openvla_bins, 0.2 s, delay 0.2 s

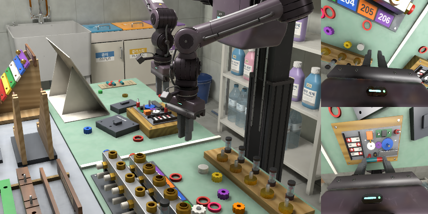R 7 -49 1498, 0 93 37, -42 -34 84, 47. L 73 83 1170, 0 93 37, -67 -28 69, 18. Base. Camera 613, 0 -93 -37

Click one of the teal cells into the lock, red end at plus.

134 143 118 128 128 128 86 128 128 128 128 128 128 41 128 128 128
